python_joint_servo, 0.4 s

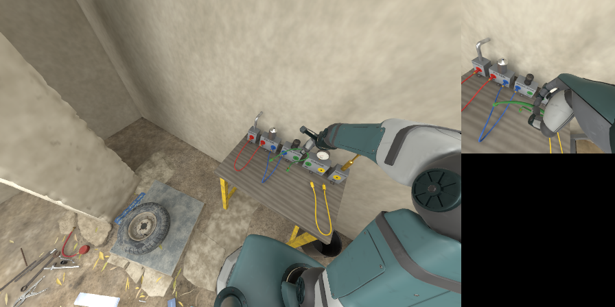R joints -10 11 120 18 31, 547 112 310, -7 30 -95, 96 -25 -15, 0, tips 18 34 107, 21 50 108, 6 45 63. Torso joints 671. Base. Camera 7 207 856, 55 28 -79, 45 -89 0
arm.servo_j([-0.166, 0.185, 2.086, 0.318, 0.535])
arm.gripper.move(0.000)
arm.move_thumb(0.018, 0.034, 0.107)
arm.move_index(0.021, 0.050, 0.108)
arm.move_middle(0.006, 0.045, 0.063)
torso.move(0.671)
base.move(0.000, 0.000, 0.000)

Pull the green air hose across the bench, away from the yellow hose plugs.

arm.servo_j([-0.170, 0.184, 2.082, 0.325, 0.539])
arm.move_thumb(0.018, 0.042, 0.103)
arm.move_index(0.021, 0.041, 0.102)
